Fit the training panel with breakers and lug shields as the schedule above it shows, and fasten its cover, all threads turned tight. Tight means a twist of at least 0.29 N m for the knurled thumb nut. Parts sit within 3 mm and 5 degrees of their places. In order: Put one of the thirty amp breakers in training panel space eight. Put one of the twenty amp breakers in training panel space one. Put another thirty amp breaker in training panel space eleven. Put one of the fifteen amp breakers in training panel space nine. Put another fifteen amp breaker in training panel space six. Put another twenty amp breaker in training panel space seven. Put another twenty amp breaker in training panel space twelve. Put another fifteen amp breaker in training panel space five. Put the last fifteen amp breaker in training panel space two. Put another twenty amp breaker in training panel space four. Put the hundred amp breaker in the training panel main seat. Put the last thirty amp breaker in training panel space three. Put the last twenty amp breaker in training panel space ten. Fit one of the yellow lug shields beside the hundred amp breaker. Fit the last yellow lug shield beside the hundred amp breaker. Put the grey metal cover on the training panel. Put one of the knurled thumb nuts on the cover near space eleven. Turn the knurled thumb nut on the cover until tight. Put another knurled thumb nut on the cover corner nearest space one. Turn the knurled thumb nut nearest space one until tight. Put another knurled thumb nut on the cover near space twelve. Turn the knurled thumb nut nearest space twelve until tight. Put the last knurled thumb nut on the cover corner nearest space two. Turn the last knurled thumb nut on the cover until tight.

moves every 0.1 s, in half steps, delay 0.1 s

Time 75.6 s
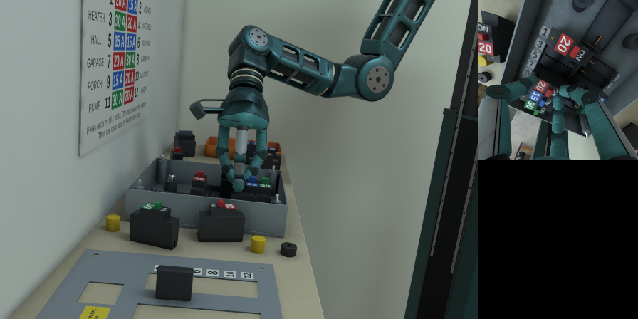C513 R507555460502600498505502600028t500453654i509505654m491505654e569507500

Rt500495500i498499499
Rt500468496i497498497m504498497
Rt500468496i496498497m505497496
Rt500472494i495497496m506496495
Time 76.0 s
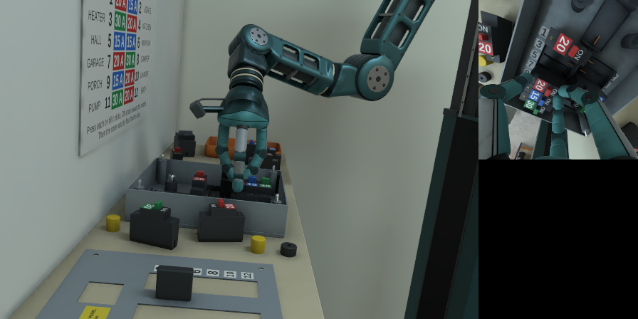C513 R507555461502600498505502600043t500428652i507504652m492504652e568507500

Rt500499500m506497496
Rt500512502i498499499m503498499
Rt500516503i500500501m501500501
Rt500511501m500500501
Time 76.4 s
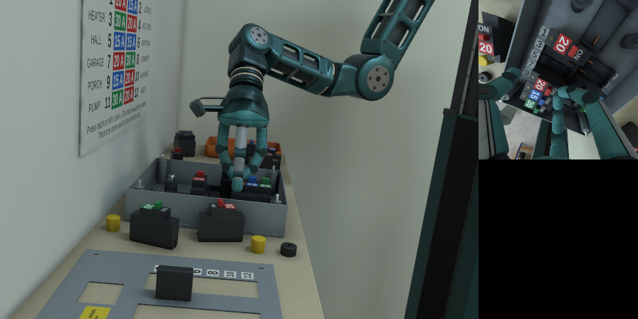C513 R507554461502600498505502600040t500432652i507504652m493504652e568507500

Rm500500501
hold
hold
R503476502502500501500i499499500
R504454509505504503500i498499500
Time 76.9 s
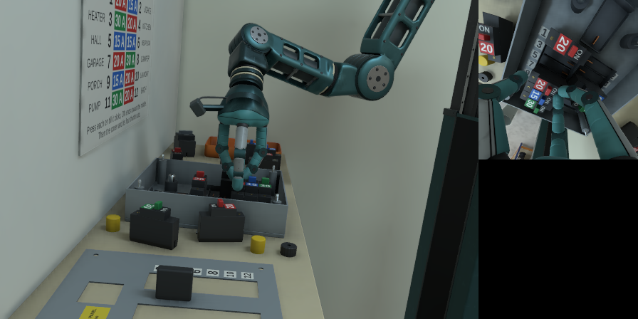C513 R507554461502600498505502600037t500437652i508504653m493504653e569507500

R510462529505516503500t500501500i499499499
R519484551502530501500
R520496563500538500500t500501500i500500499
R519500565501540498500t500501500
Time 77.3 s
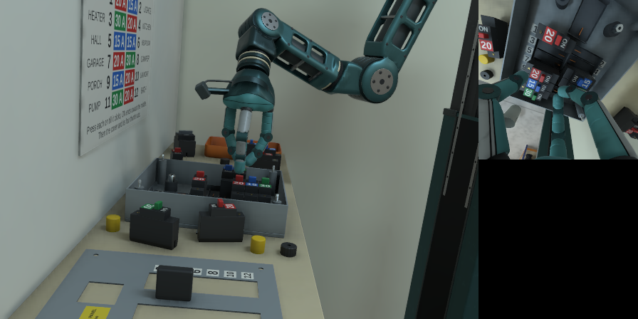C513 R509547468500600500520500598037t500437652i507504653m492504653e575509503

R520502563501540498500
R520502561500538500500
R521502559502538501500
R521500559502538501500
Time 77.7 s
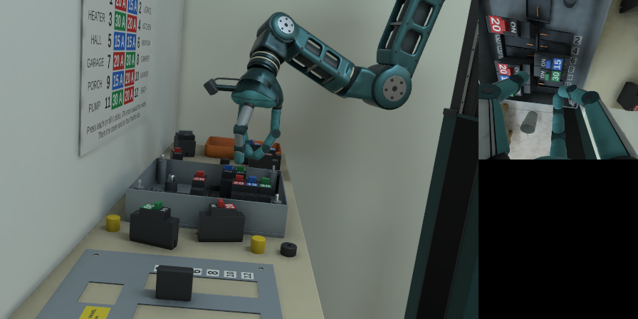C513 R514547482500600499548501588037t500438652i508504652m492504653e585512508

R520500561501538498500
R519502562501538498500
R520502561502538501500
R520502561502538501500
